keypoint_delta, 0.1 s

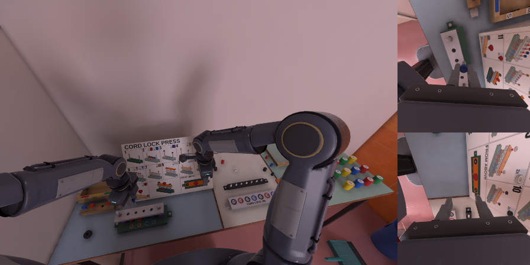R 23 579 373, 0 100 0, -18 0 98, 52. L -271 584 270, 0 100 0, 15 0 99, 17. Base. Camera 735, 0 64 77, 100 0 0

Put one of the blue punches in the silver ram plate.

R500500500 L545500493497500483503500515
